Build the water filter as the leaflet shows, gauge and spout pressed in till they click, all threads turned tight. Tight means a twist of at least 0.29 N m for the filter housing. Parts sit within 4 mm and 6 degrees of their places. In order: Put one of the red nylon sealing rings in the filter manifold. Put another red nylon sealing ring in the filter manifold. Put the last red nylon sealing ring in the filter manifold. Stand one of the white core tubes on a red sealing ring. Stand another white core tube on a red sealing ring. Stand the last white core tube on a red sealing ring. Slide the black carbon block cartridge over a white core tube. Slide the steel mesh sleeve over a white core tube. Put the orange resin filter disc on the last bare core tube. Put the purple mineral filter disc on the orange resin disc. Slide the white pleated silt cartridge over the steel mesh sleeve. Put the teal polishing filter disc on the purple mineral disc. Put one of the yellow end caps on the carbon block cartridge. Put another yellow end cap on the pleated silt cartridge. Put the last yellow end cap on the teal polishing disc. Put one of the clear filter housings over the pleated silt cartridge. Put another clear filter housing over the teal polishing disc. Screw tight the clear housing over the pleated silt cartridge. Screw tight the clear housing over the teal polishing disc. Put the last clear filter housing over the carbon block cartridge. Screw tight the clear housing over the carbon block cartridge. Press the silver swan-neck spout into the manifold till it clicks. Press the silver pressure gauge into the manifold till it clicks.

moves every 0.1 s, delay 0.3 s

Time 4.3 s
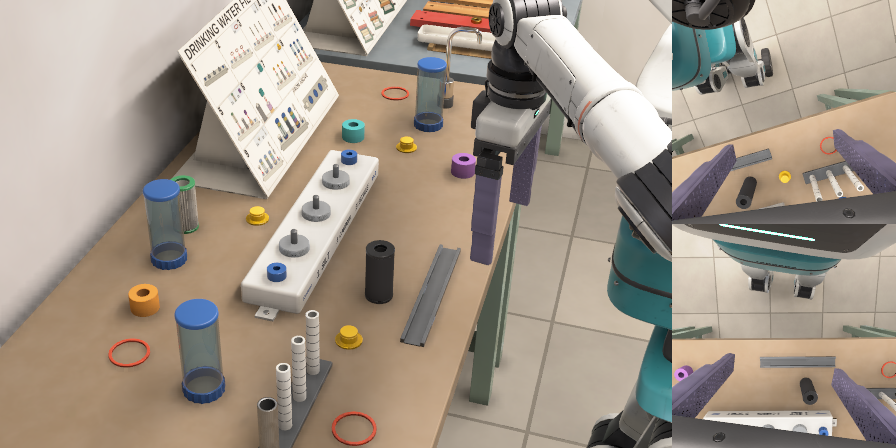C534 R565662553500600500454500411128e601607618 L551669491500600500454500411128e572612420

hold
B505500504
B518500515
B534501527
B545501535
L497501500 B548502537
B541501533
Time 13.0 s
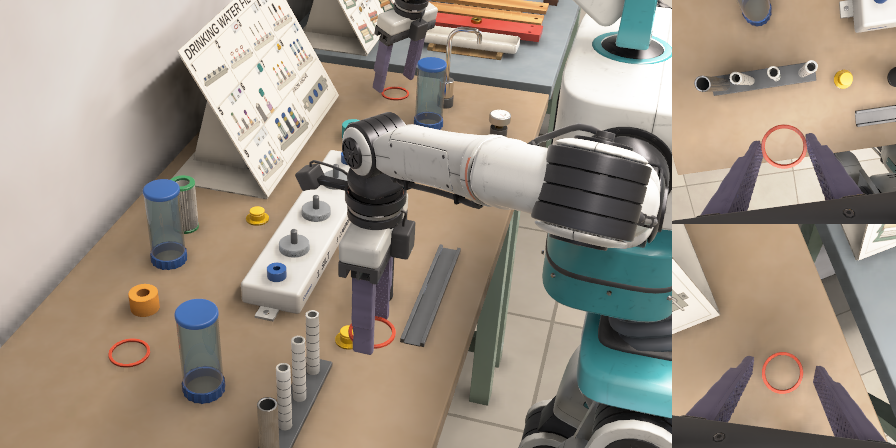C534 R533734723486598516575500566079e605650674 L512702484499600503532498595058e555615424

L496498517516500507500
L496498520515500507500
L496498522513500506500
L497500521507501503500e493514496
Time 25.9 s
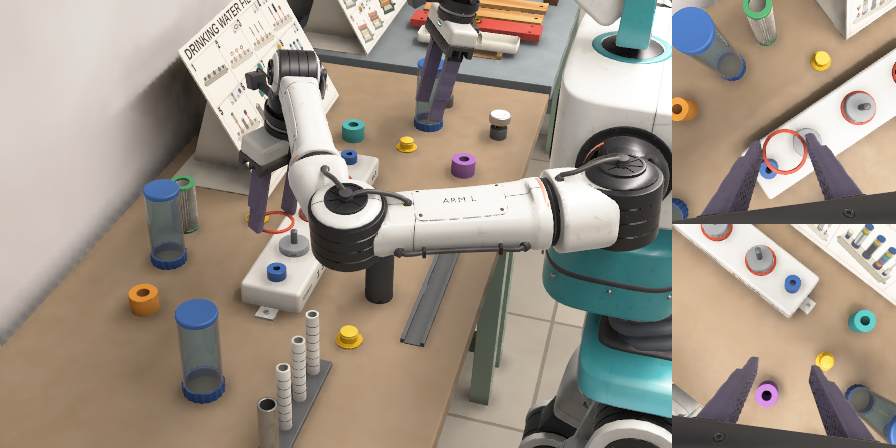C534 R543707642479598496480500598067e626644675 L479712563485598514571501570057e505659481

L500514500
hold
R500500501
hold
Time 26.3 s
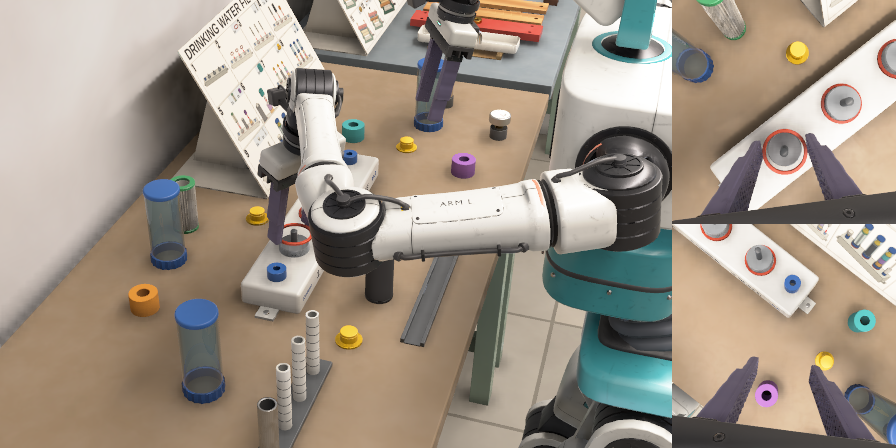C534 R543707642479598496480500598067e626644675 L484723568486598515575500566057e505665484

hold
hold
L500501500
L500505500
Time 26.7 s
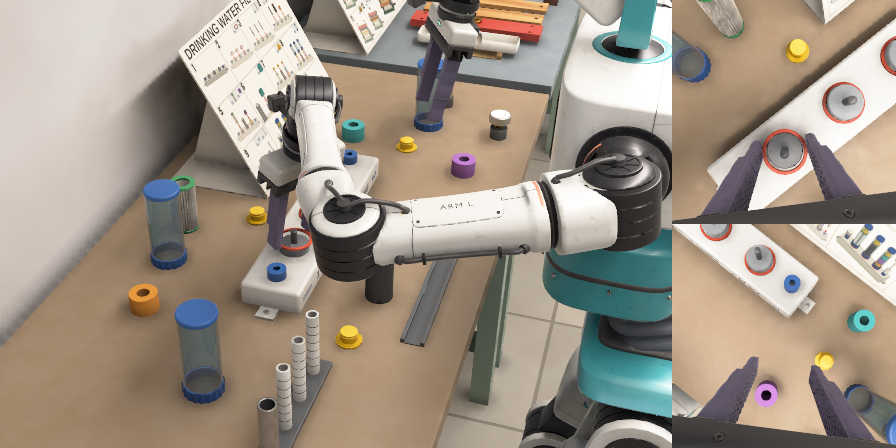C534 R543707642479598496480500598067e626644675 L484724568486598516575500566057e505666484

L500508500
L500509500
L500509500
L500506500
hold
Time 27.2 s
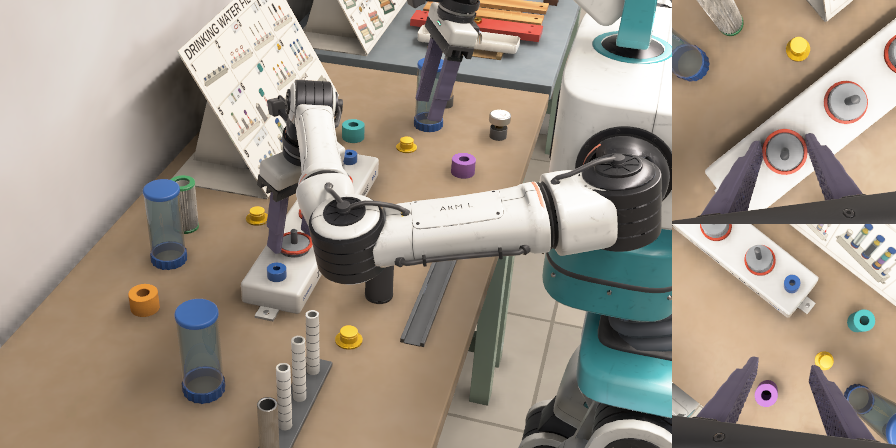C534 R543707642479598496480500598067e626644675 L484727568486598516575500566057e505666483

hold
L500501500500500500513
hold
hold
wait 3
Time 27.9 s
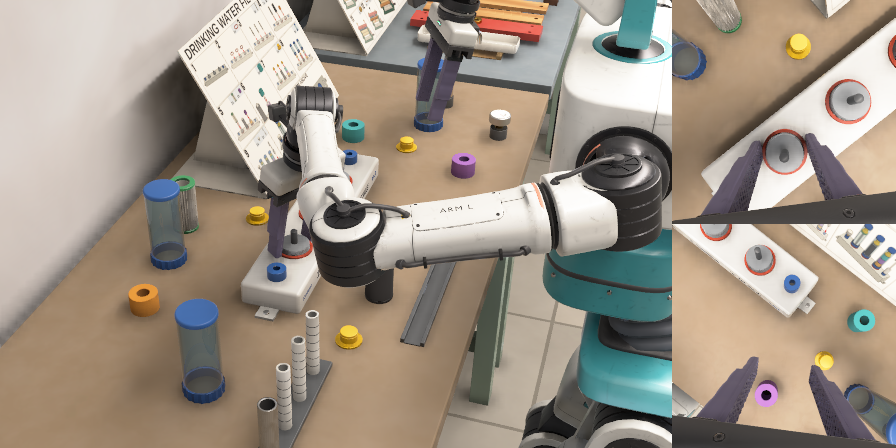C534 R543707642479598496480500598067e626644675 L484728568486598516575500566057e505668483

L500492500
L500477498
L501467490500498500496
L504467477500494500500
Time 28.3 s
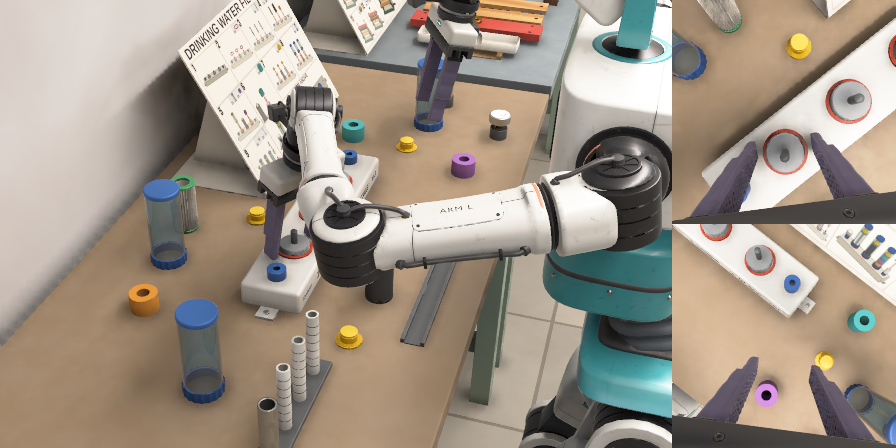C534 R543707642479598496480500598067e626644675 L484728568486598516575500566070e505668483

L505474464500491499491
L506480455499489499500
L507484450499488499494
L507484450500488500500
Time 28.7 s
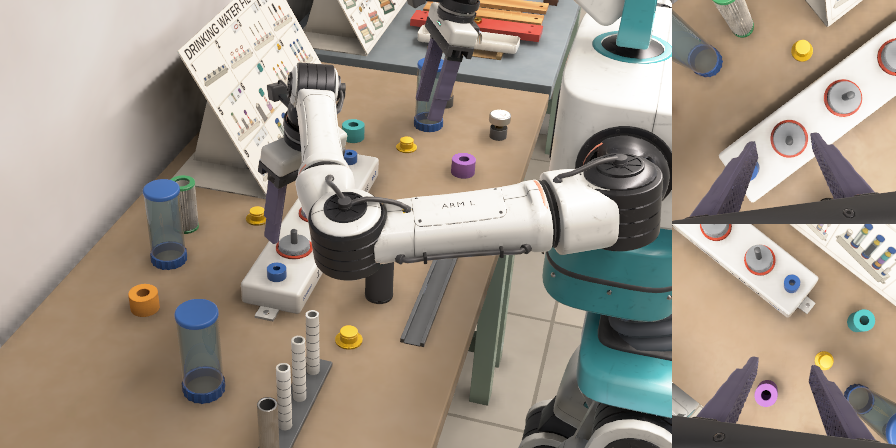C534 R543707643479598496480500598067e626644675 L485717563485598515572500569070e505662479

L507485449499488500495
L507485449499488499500
L507485450500488499495
L507485449499488499500
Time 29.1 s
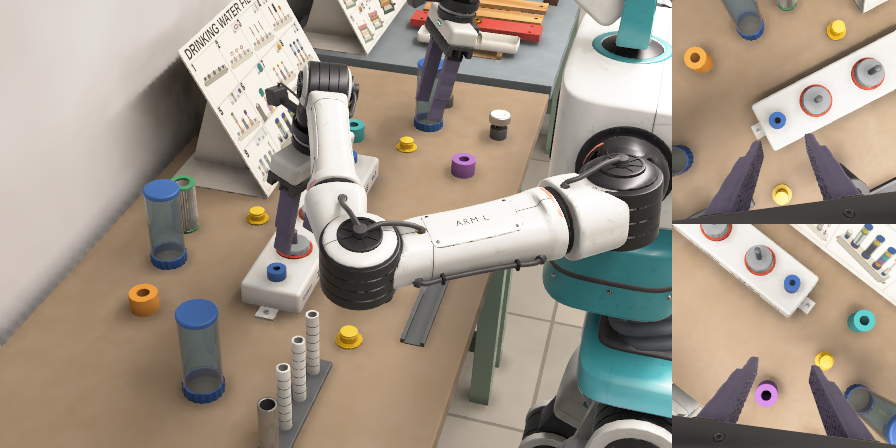C534 R543707642479598496480500598067e626644675 L487708542483598513559500581055e508659461

L507488451499488499495
L507495455500488500500
L505506466500491500500
L502519481
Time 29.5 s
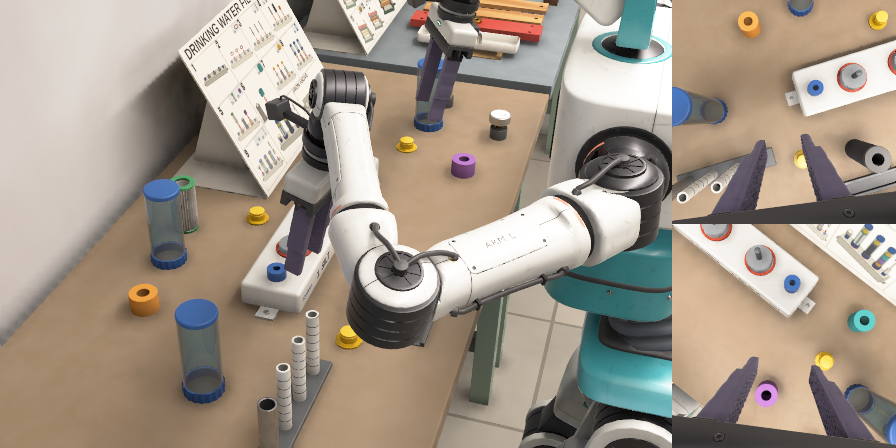C534 R543707642479598496480500598067e626644675 L490702520481598509544500590045e517657443

L501521492
hold
L500502499
hold
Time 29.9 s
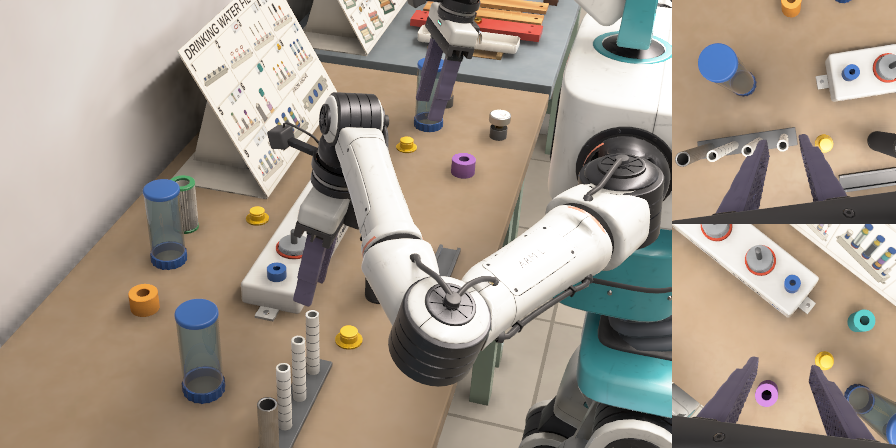C534 R544707642479598496480500598067e626644675 L492704505480598507532499595040e526657431

hold
L500510500
L500520501
L500524500500499500500
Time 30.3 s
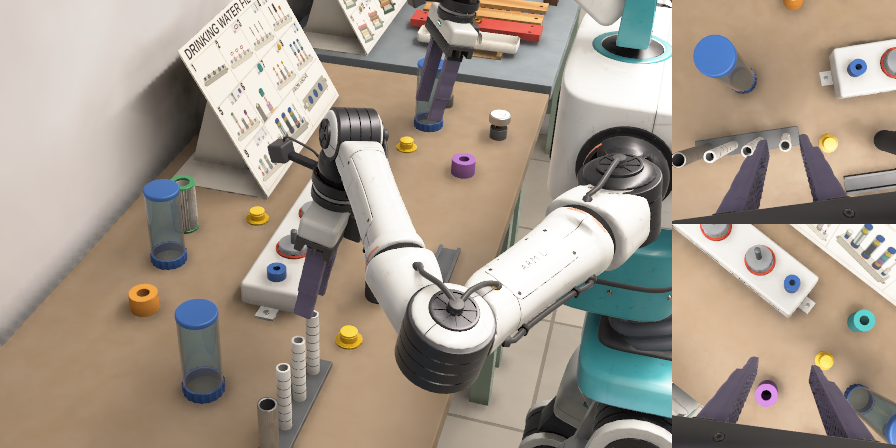C534 R543707642479598496480500598067e626644675 L492707504480598507532500595040e527658430

L500522500
L500516500
L500509500
L500504500
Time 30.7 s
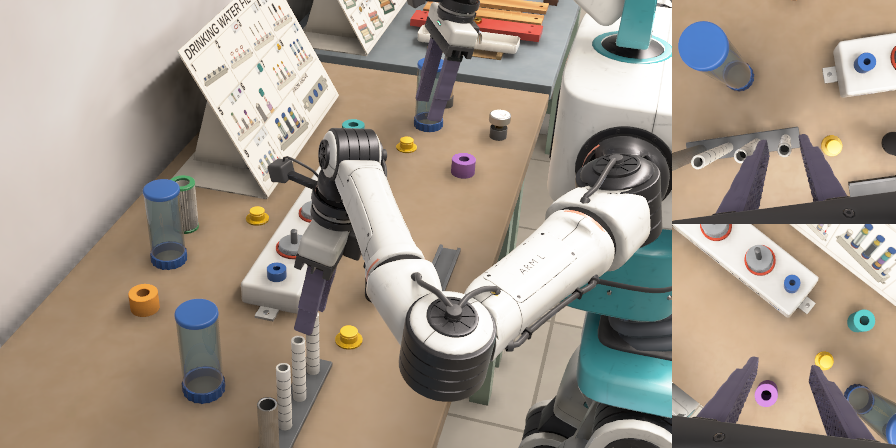C534 R543707642479598496480500598067e626644675 L492715505480598507531500595040e528660429

hold
hold
L500500500500500500460
hold
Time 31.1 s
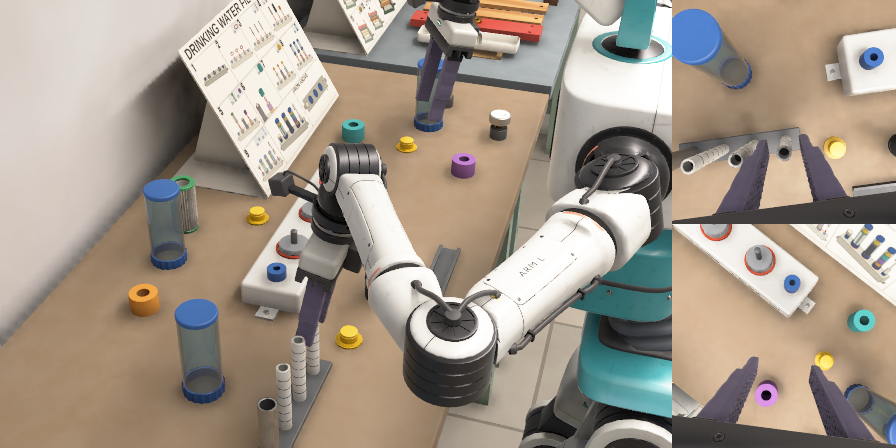C534 R543707642479598496480500598067e626644675 L492719505480598507531500595040e528661429

hold
hold
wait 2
L500497500
L500484500
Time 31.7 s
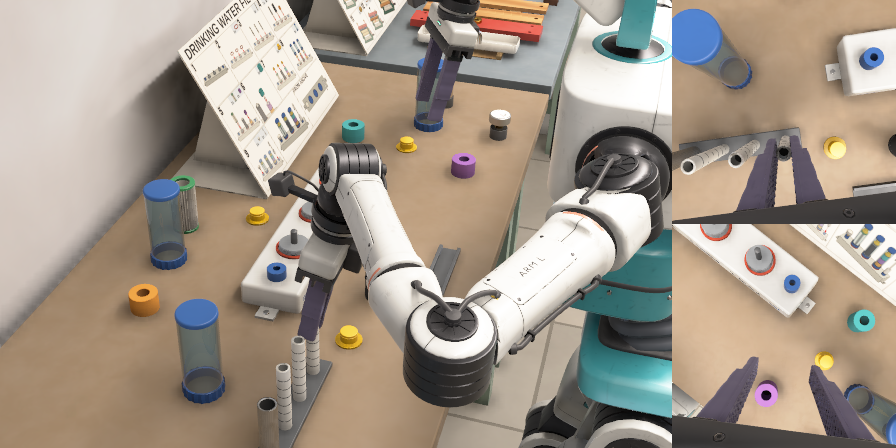C534 R543707642479598496480500598067e626644675 L492719505480598507531500595017e528661429

L500469502
L500461512500501500500
L500461524499502500500e476488525
Re500496499 L499473538499503500500e471489536
R500500500 L499485548500504500500
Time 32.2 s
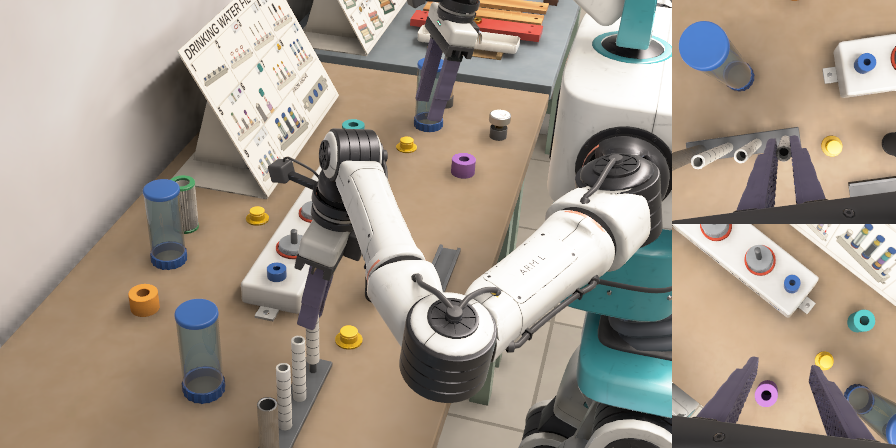C534 R543707642479598496480500598067e626644675 L492712505480598507531500595017e527660429

L500492552500505500500
L500493554500505500500
Re500501500 L500493554501505500500e481488547
L499493553501505500500e486483546
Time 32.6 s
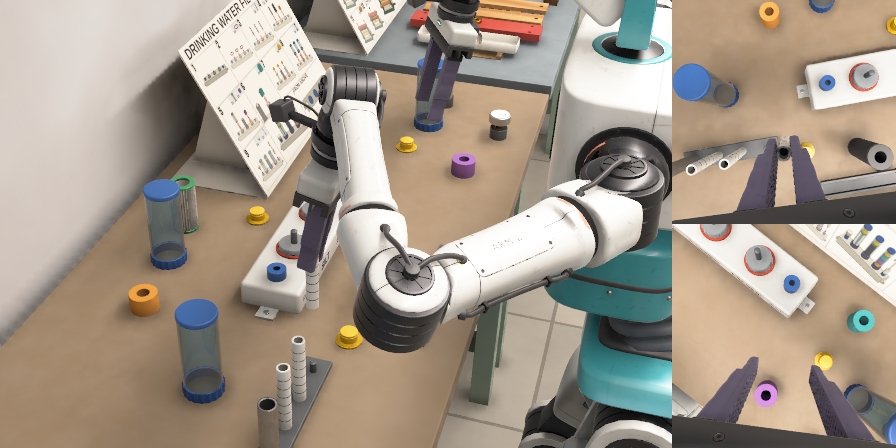C534 R543707642479598496480499598067e626643675 L492699520481598507536500593017e516655444

L499493553501505501500e490484545
L500493554501505501500e493489547
L500493554501504501500e496494549
L499492554501504501500
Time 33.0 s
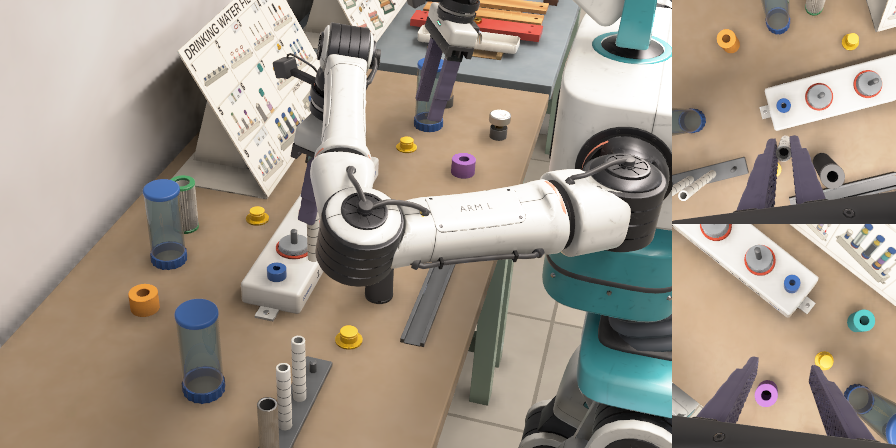C534 R543707642479598496480500598067e626643675 L492696544482598508543501590017e507651466

L499493553501505501500
L499494553501505500500
L499503550501505500500
L499512543501504501500
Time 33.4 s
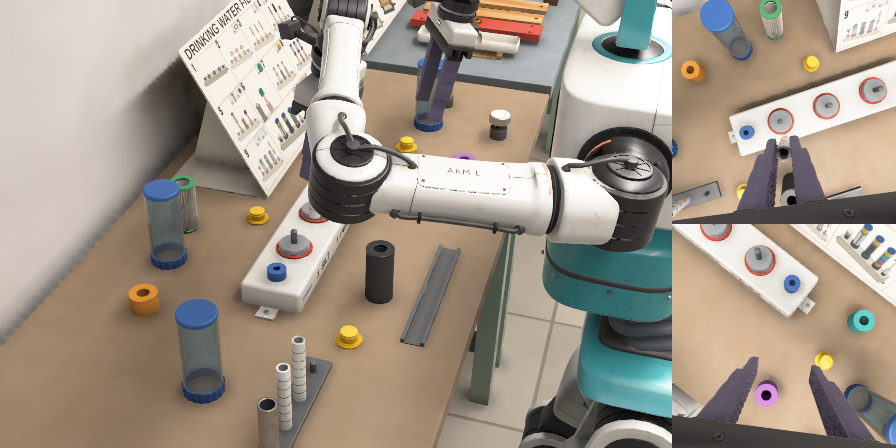C534 R543707642479598496480500598067e626643675 L493693568482598509549501587017e505647489

L499520526
L499523510
L498516501
hold
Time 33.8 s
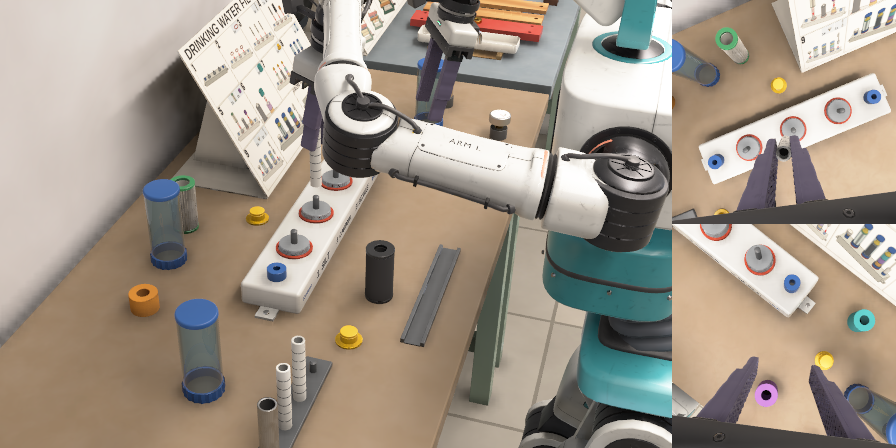C534 R543707642479598496480500598067e626643675 L493694589483598510555501584017e509645509

L500500500
hold
hold
L501501500
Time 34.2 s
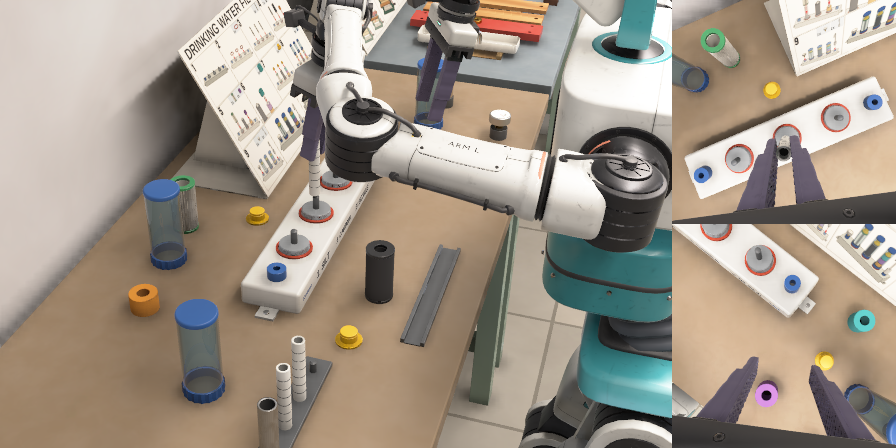C534 R543707642479598496480500598067e626643675 L492701592482598511555500584017e509648511

L501502501
L501505501
L500507501
L500511500
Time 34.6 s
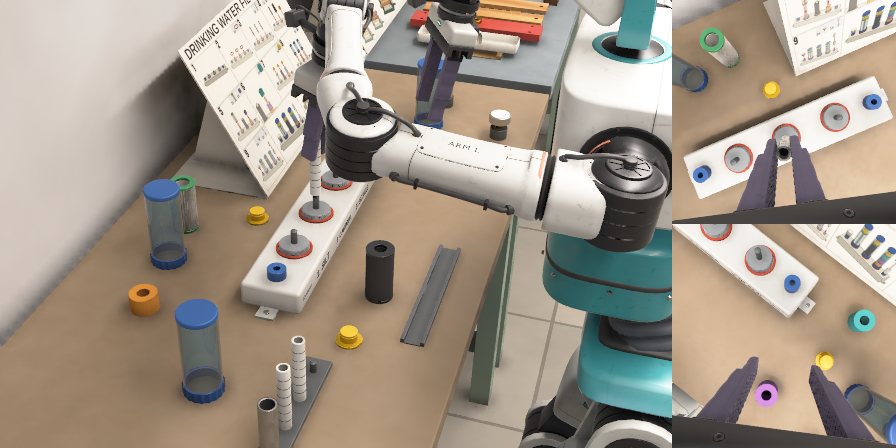C534 R543707642479598496480500598067e626643675 L493701592483598511555500584017e509648511

L500514500
L500515500
L500509500
L500504500
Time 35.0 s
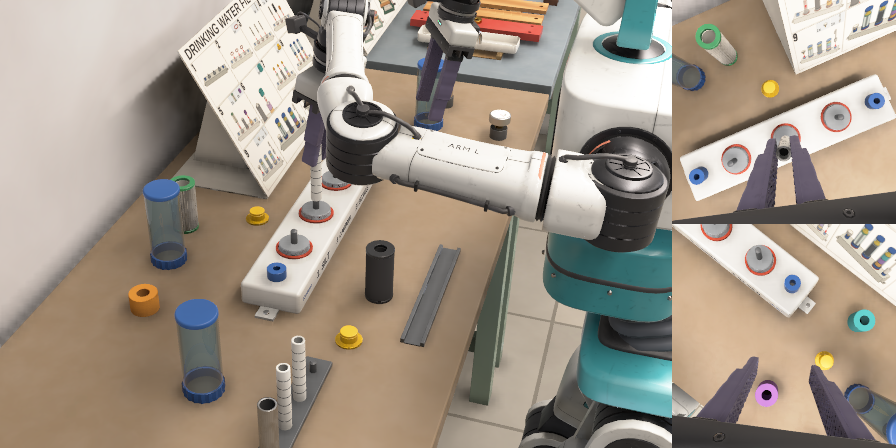C534 R544707642479598496480500598067e626643675 L493704592482598511555501584017e509650511

L500501500
hold
hold
L500501500500500500513
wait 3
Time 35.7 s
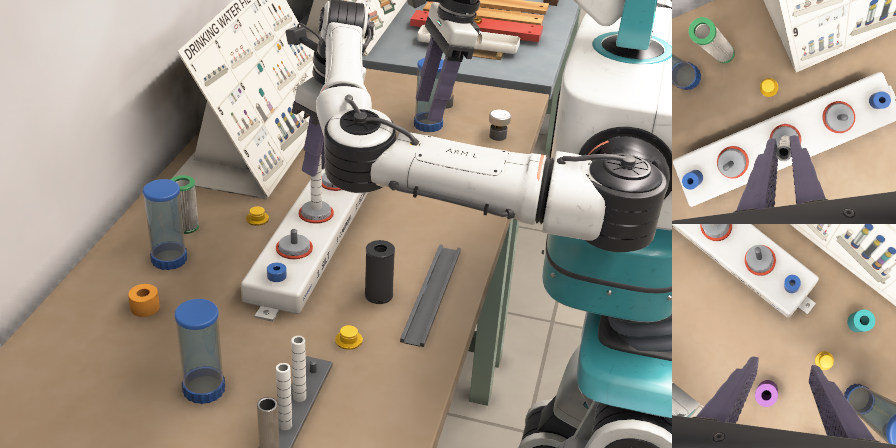C534 R543707642479598496480500598067e626643675 L493708592483598511555500584017e509652510

hold
hold
L500491500
L500475500
L500463495
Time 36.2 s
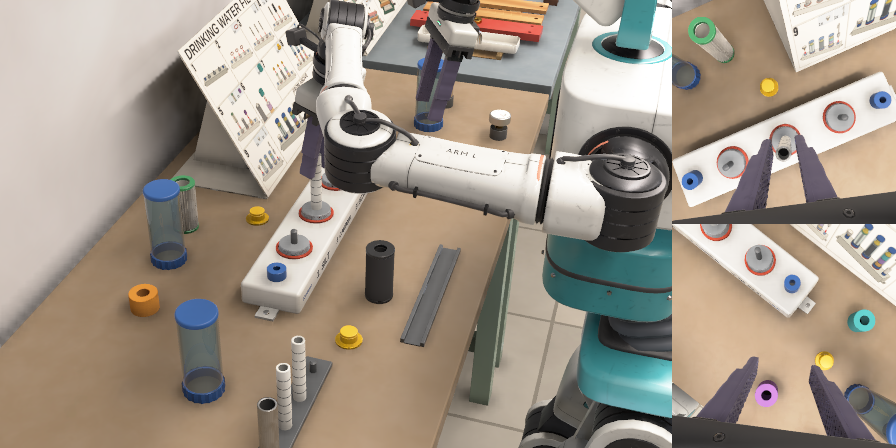C534 R543707642479598496480500598067e626643675 L493708592483598511555500584030e509652510

L500459485
L499468471500498500503
L498486457500496500500
L497499449500496499500
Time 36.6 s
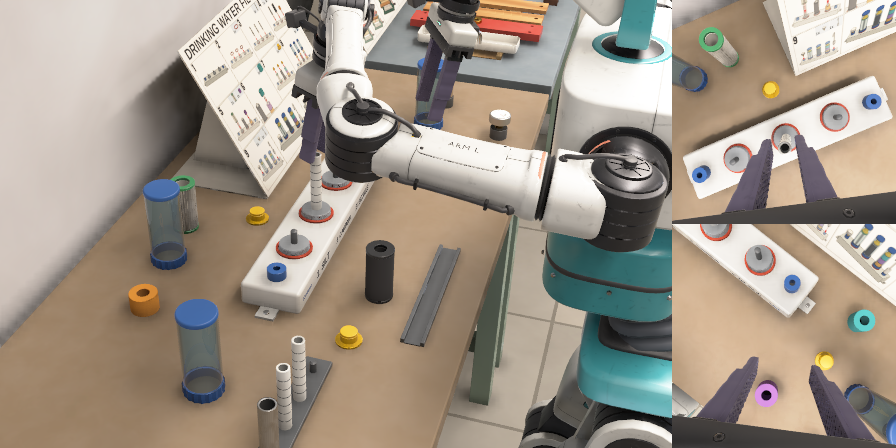C534 R543707642479598496480500598067e626643675 L493699591482598511555500584030e509647510

L497505446500496499500
L498505445499496499500
L498505446499496499500
L498506446499496499500
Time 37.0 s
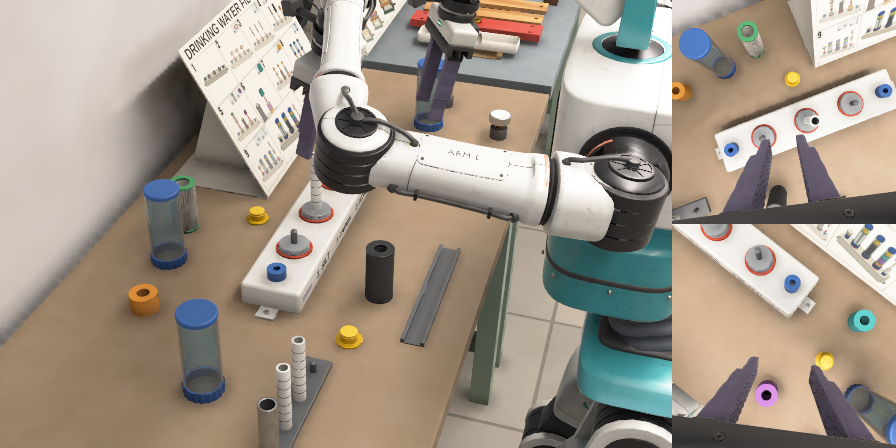C534 R543707642479598496480500598067e626643675 L492690574482598511551500586033e506645494

L498506446499496499503
L498505446499496499504
L498505446499496500500
L498505446499496500500
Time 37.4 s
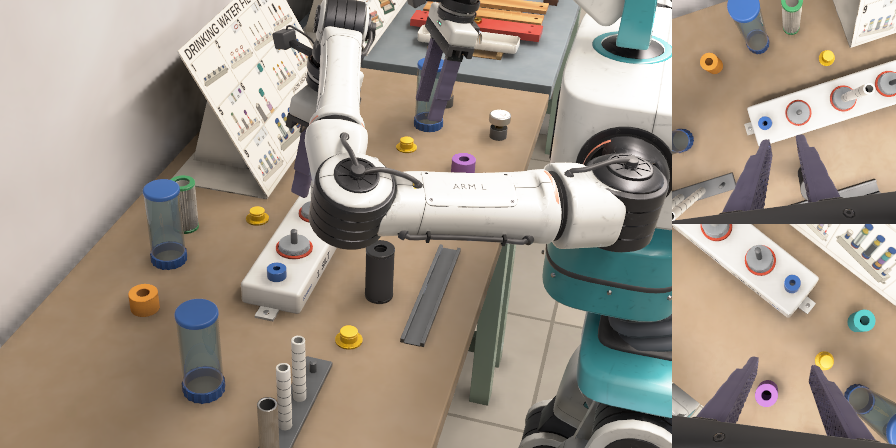C534 R543707642479598496480500598067e626643675 L491692550481598510546500589033e506648472

L498504446500495499500
L498504446500496499500
L498504446499496500500
L498508448499496500503
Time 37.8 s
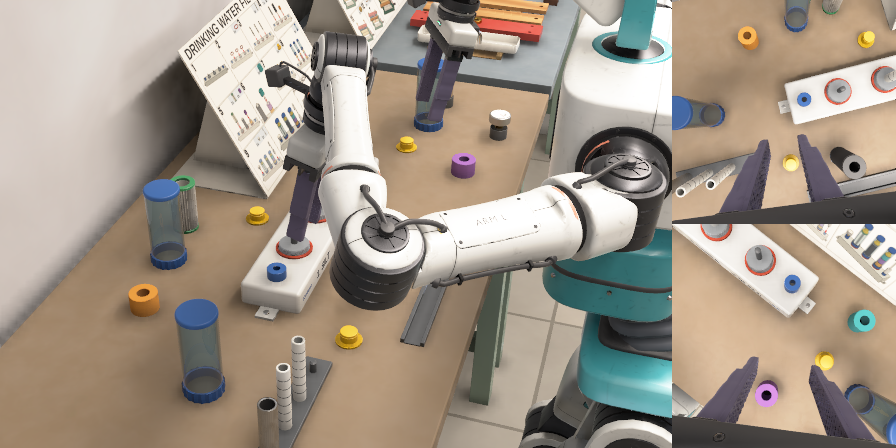C534 R543707642479598496480500598067e626643675 L490694527480598509541500591037e513651450

L498513450499496499500
L498519461499497499500
L499526479500498500500
L499523492
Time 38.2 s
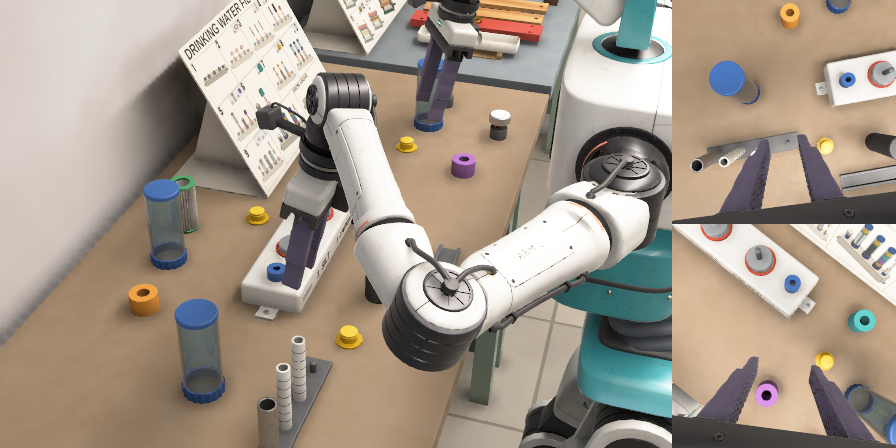C534 R543707642479598496480500598067e626643675 L489697503480598508535500594037e526654430

L500511498
L500502500499500500500
L500500500
hold
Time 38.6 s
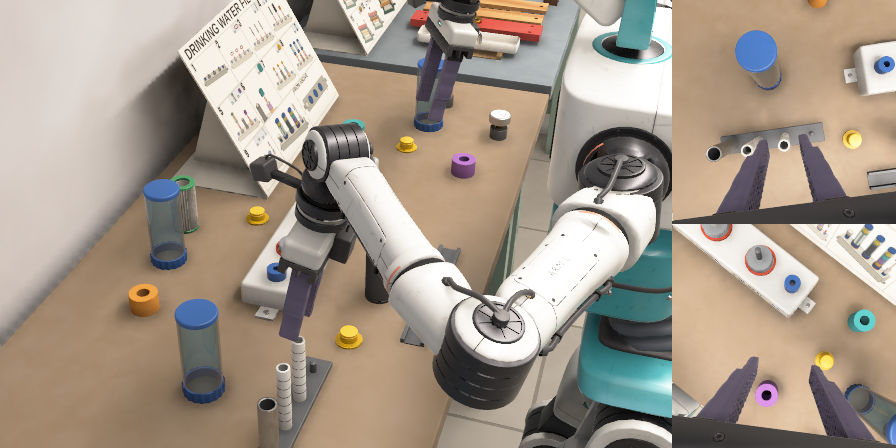C534 R543707642479598496480500598067e626643675 L488706492480598507532499595040e536656422

hold
hold
L500510500
L500520500
L500524500
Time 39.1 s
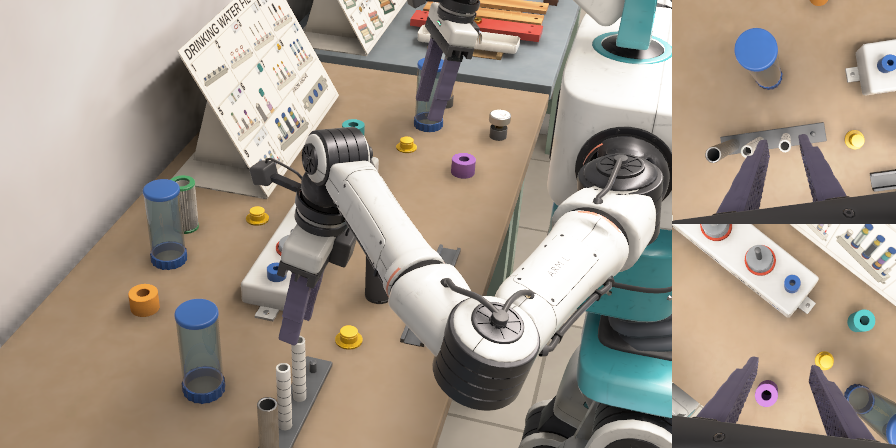C534 R543707642479598496480500598067e626643675 L488707492480598506532500595040e536656422

L500522500
L500516500
L500509500
L500505500
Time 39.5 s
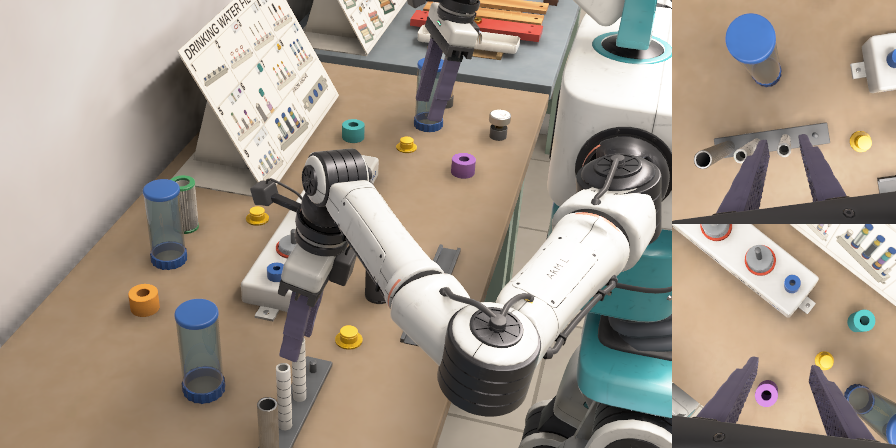C534 R543707642479598496480500598067e626643675 L488715492481598506532500595040e537657422

hold
hold
L500499500500500500460
hold
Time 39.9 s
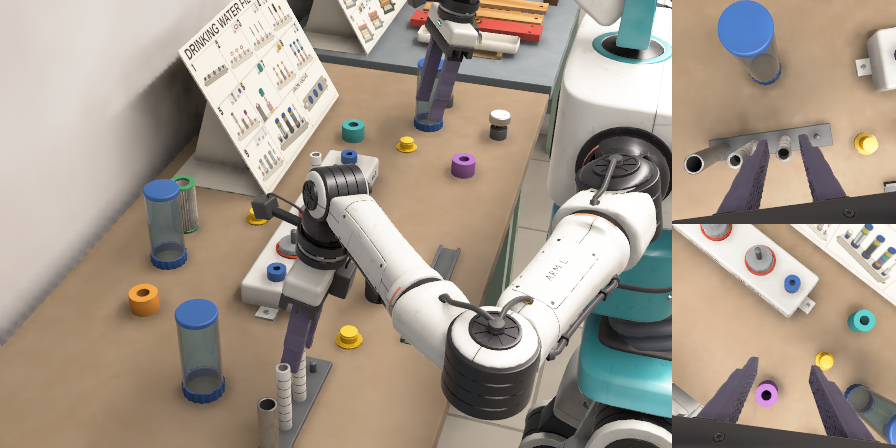C534 R543707642479598496480500598067e626643675 L488719492480598506532500595040e537658421

hold
hold
hold
hold
L500498500
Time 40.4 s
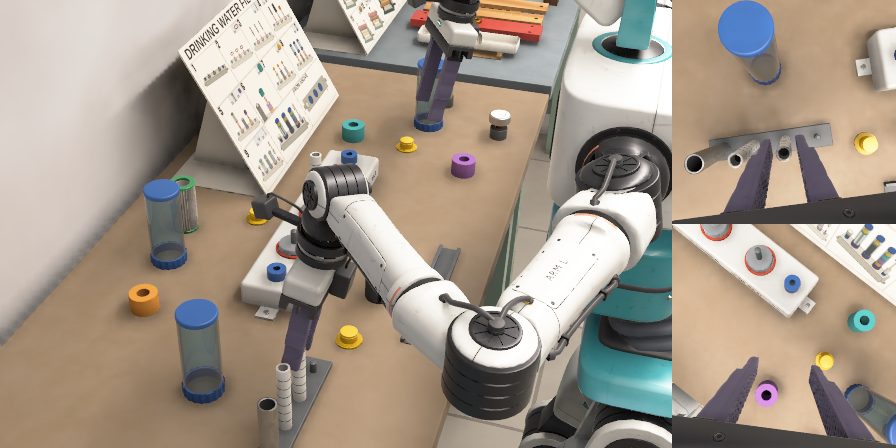C534 R543707642479598496480500598067e626643675 L488719492480598506532500595021e537658421

L500484500
L500468502
L499460511500501500500e486491509
L498461523500502500500e476491518
